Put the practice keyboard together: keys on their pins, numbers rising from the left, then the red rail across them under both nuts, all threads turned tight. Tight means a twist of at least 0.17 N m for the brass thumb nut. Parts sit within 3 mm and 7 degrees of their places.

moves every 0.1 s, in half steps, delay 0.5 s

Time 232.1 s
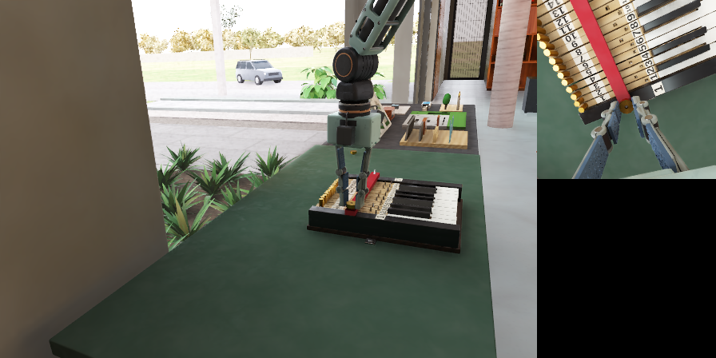C518 R542579451500600499580499440023e579442407

R499500498500524500500
R499500498500522500500
R499500498500514500500
hold
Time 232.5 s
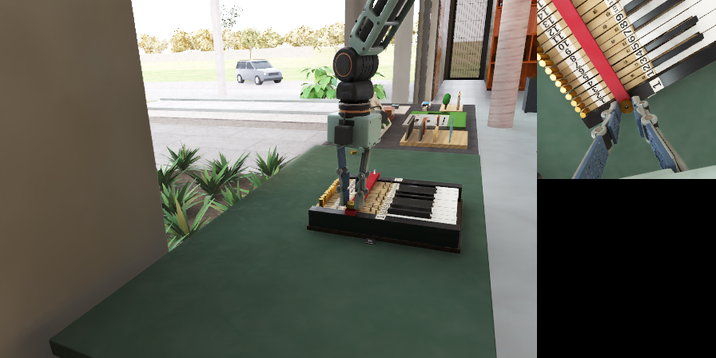C518 R542579451500600499574499433023e578442406

hold
R500500500498502501512
hold
R500500500
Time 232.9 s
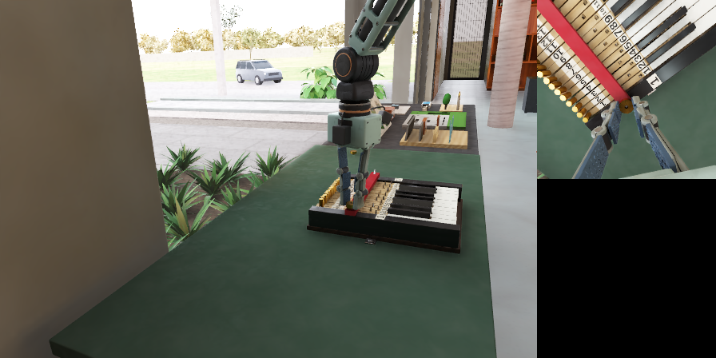C518 R542579451500600499564500423023e577443405

hold
R500496500
R500488500
R500474500
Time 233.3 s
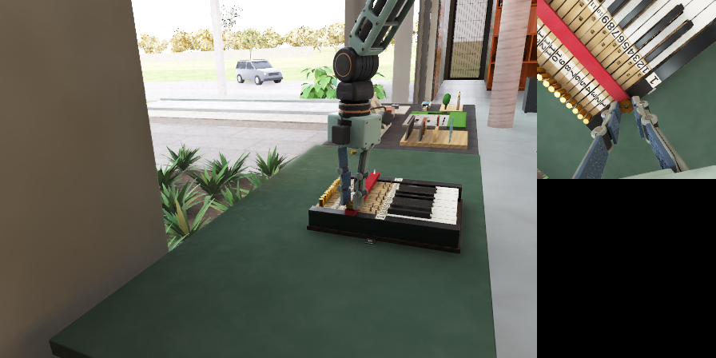C518 R542579451500600499562499422025e577443405

R502462499
R502462499
R501472502
R500484500
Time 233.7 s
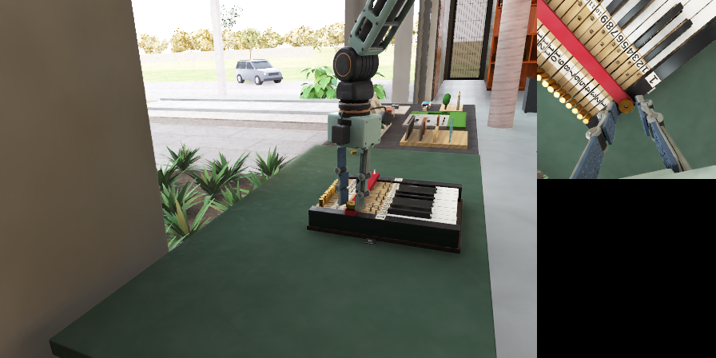C518 R541578451499600499562499421035e577443405

R498492501
hold
hold
hold
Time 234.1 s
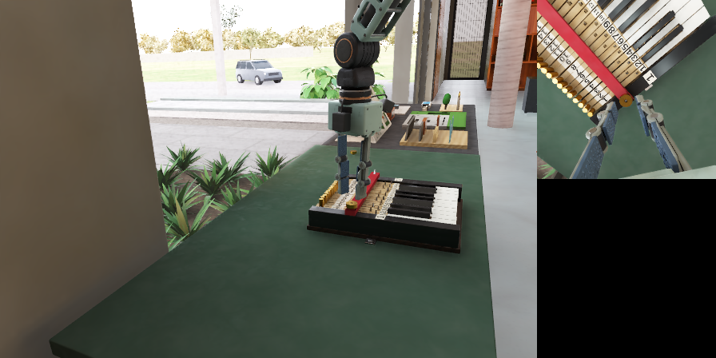C518 R542571451499600499562499421035e580439403

B500499500
B501496500
B503492500
B505488500
